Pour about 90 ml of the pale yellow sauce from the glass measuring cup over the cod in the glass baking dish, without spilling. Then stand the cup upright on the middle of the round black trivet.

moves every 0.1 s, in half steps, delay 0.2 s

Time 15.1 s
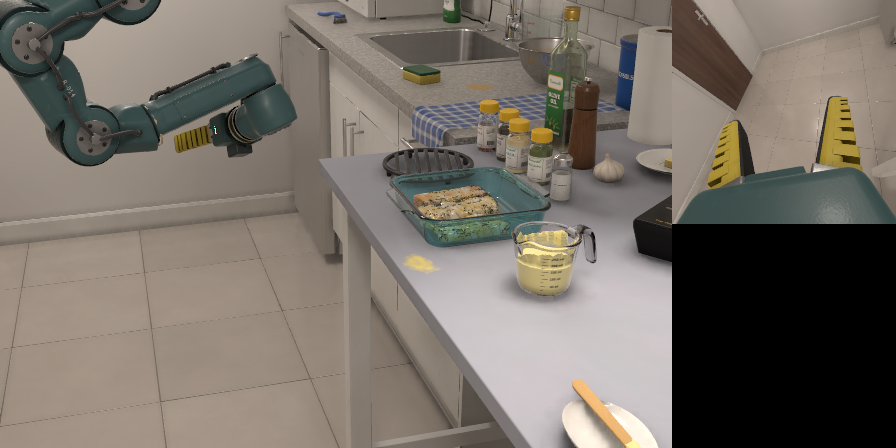C523 R441626641452542577587511549092e400598563

R554496468526572499500
R558496466522572499500
R563498459520574499500
R569498454522574497500
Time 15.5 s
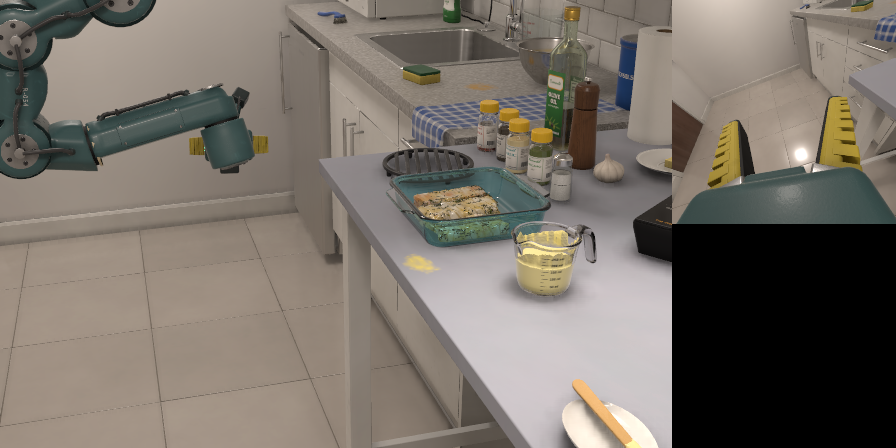C523 R452625634500527596600503499092e378599566

R576496449522574495500
R585496442520574495500
R594496433517574494500
R601496426515574490500
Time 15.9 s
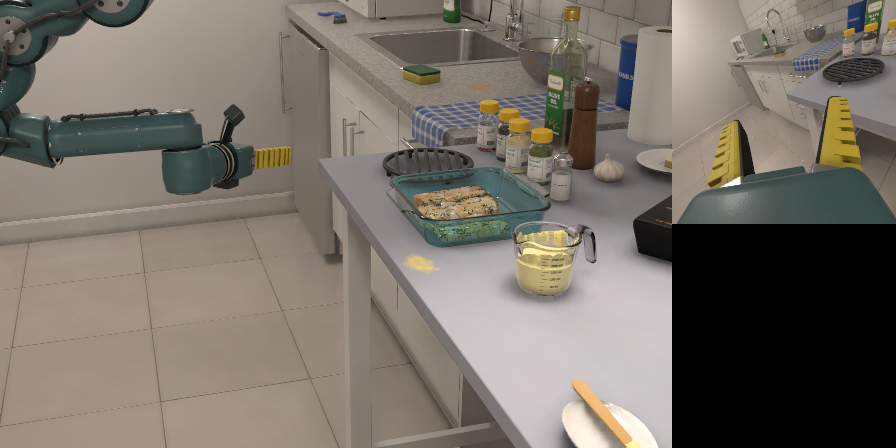C523 R469624623551512585585505448092e366595574

R605496423513572490500
R604498421511568492500
R604498421508568497500e552530435
R602498422506568501500
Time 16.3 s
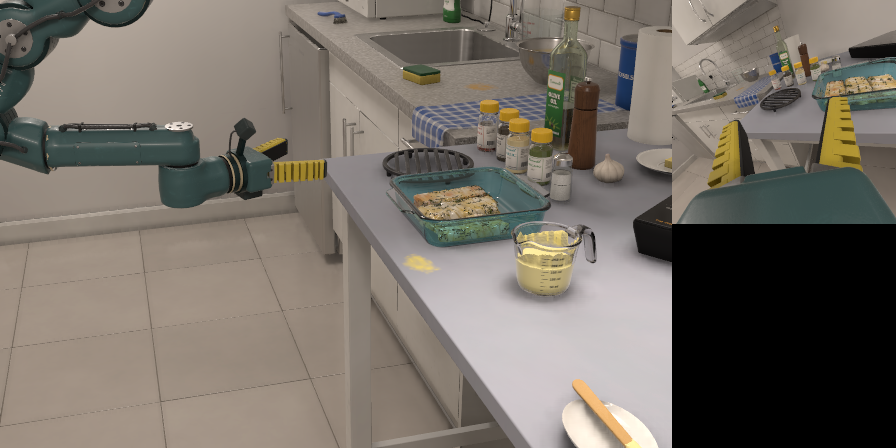C523 R491623607587500549549507413092e368597569

R602496422507568505500
R601498424510570511500
R601496424512572515500
R599498426514572516500
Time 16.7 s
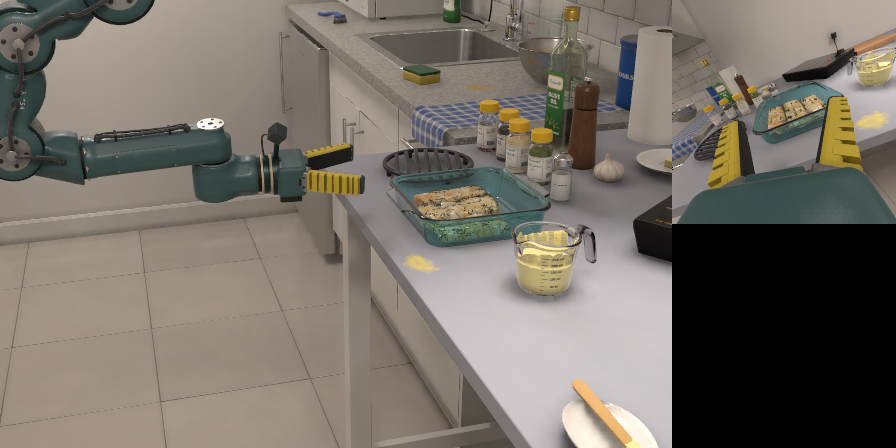C523 R510622592600501508508512401092e380600564

R597498428519572520500
R594498431522572525500
R590498435524570529500
R585498438527566533500
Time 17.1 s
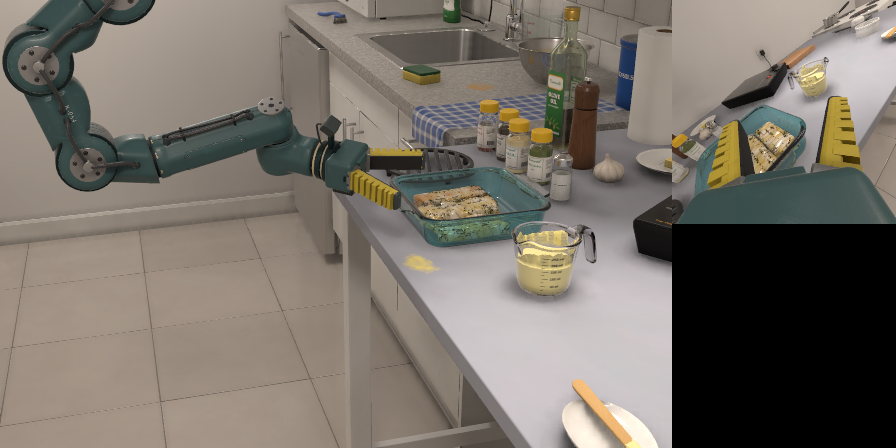C523 R533622573586518452449522417092e413608573

R579496443527558539500
R572494450526552541500
R557496460521542539500
R542496470519532536500
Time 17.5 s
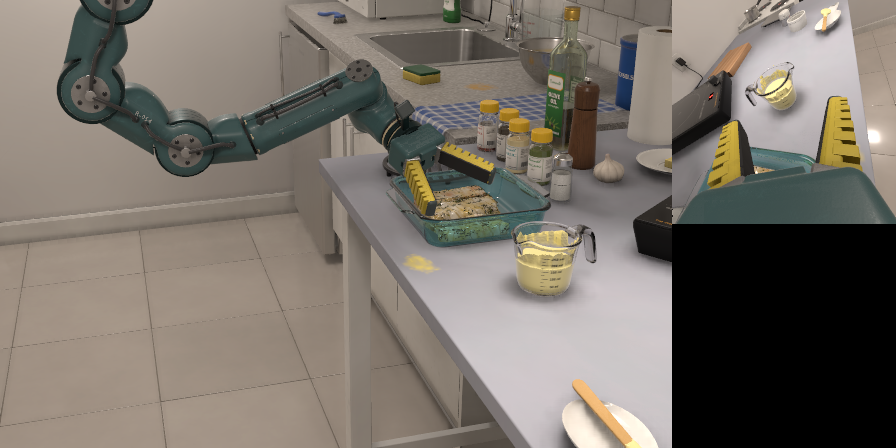C523 R550622560549547427414515452092e449602581

R525498478514522526500
R518496487508512515500
R507500495505506507500
hold
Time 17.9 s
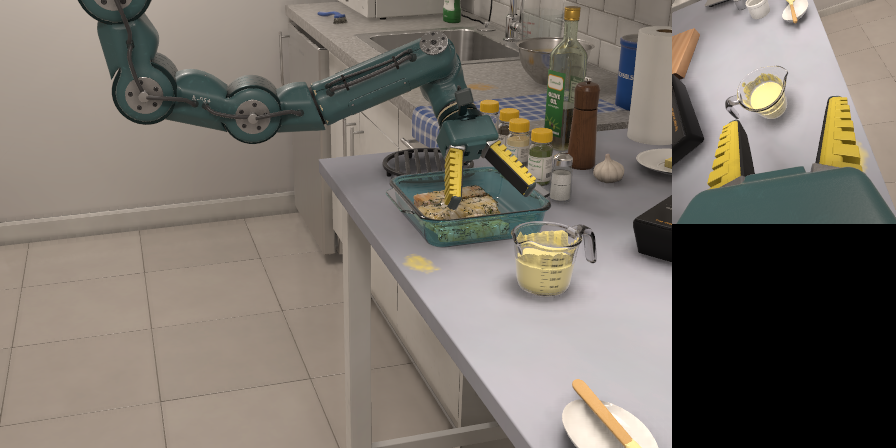C523 R557622555525561425405501469092e469592581

hold
hold
R508510497
R515522494
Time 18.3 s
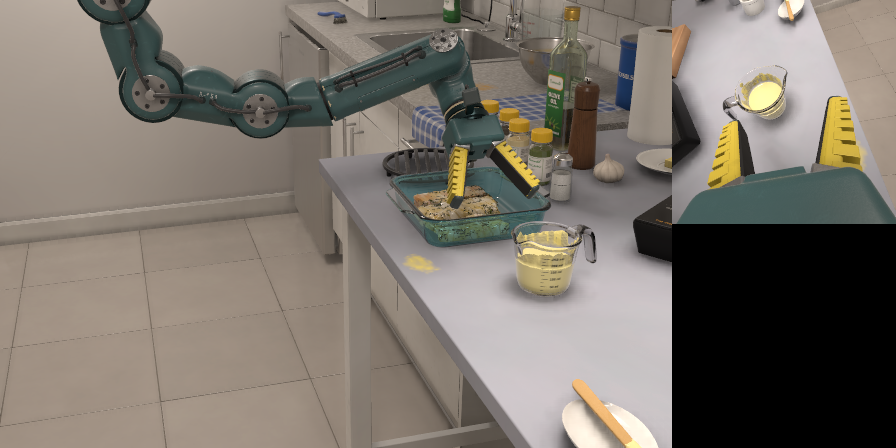C523 R557622555523563426404500470092e470591581

R524540487
R534550479
R536554469
R535548461
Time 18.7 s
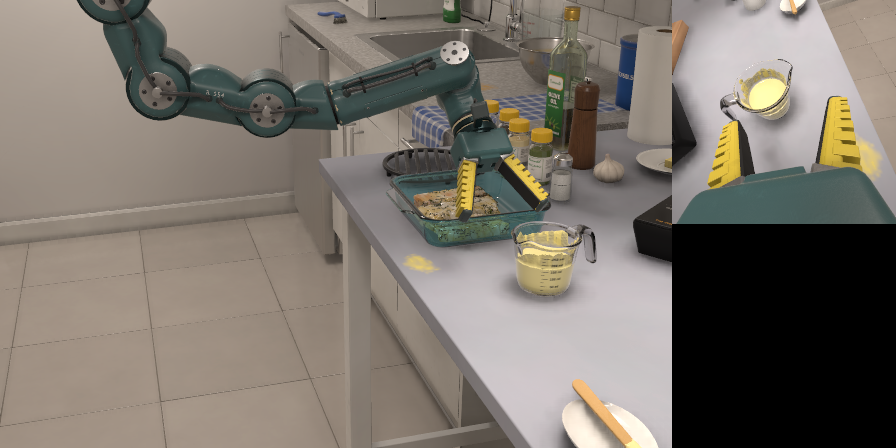C523 R562630552523563425404500471092e475590580

R529542462
R523534465
R520528469
R519524473
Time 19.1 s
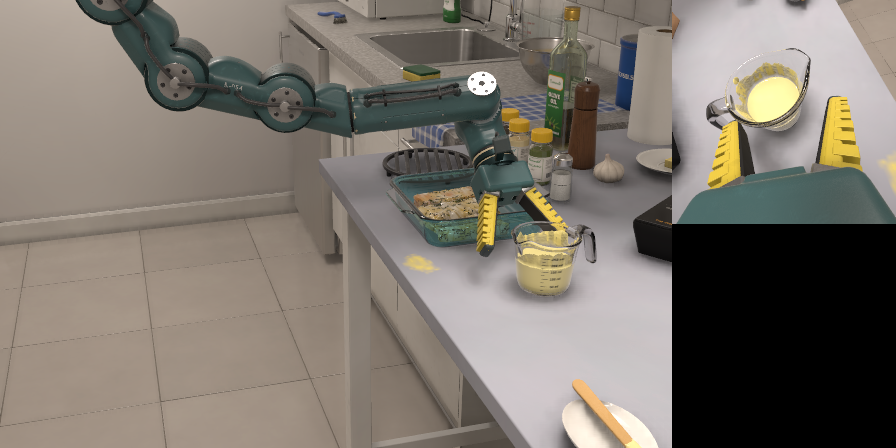C523 R568638545523563425404500471092e480588578

R515520480
R512516482
R508512487
R507506493
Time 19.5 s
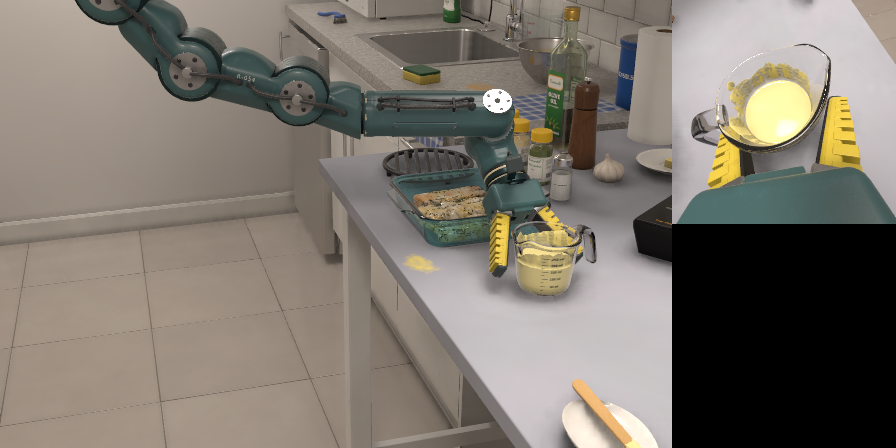C523 R572643540523562425404500471092e485585575

R504504497
hold
hold
R498500500500500500460
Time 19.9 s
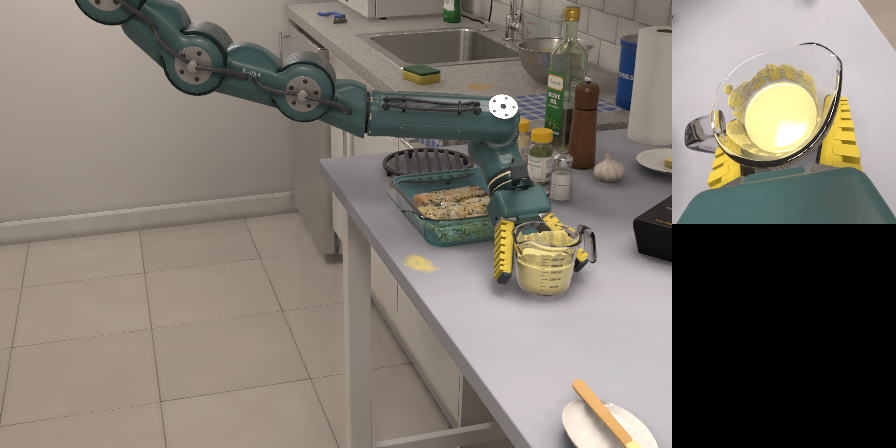C523 R573644538523563426404500470092e488583574

R500500500500500500460
R500500500500500500460
R500500500500500500490
R500498500500500500490
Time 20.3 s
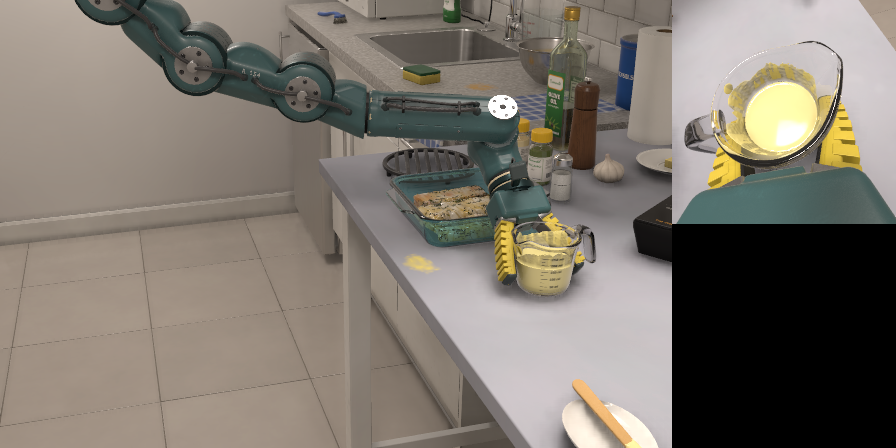C523 R573645538523563426404500470078e488583574

R500498500500500500490
R500498500500500500490
R500488500
R500480500
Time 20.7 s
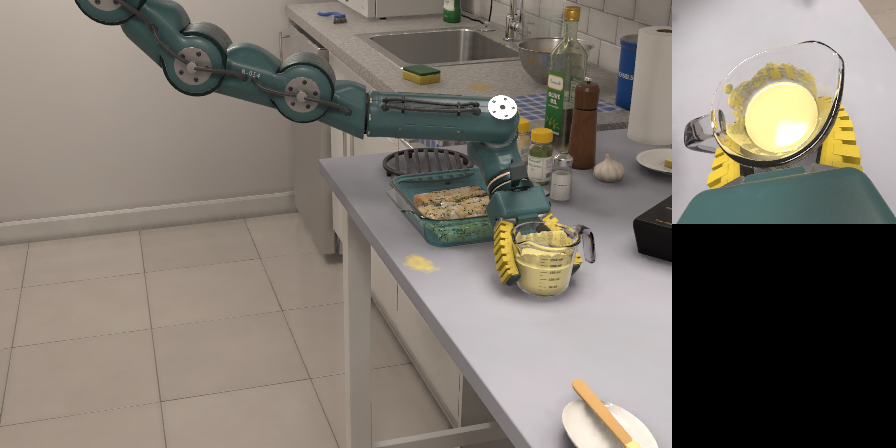C523 R572645538523563426405500470077e487583574

R504482499
hold
R502494502
hold
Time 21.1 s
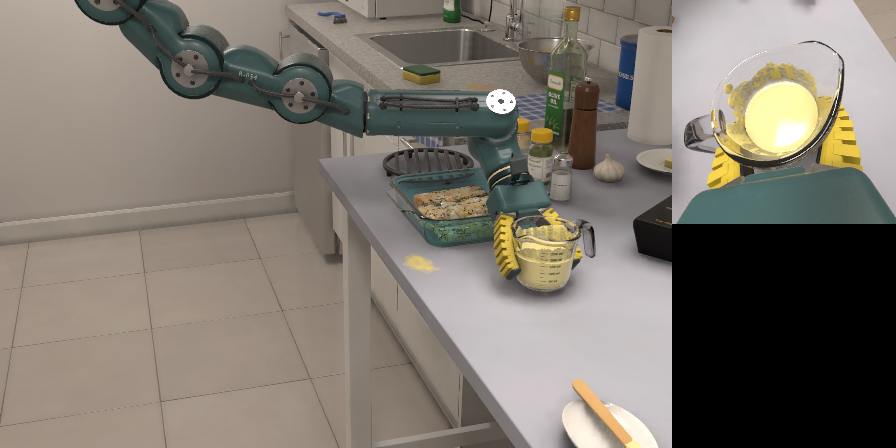C523 R573642538523563426404500470076e487583574

hold
R500498500
hold
R500492502
R502480502
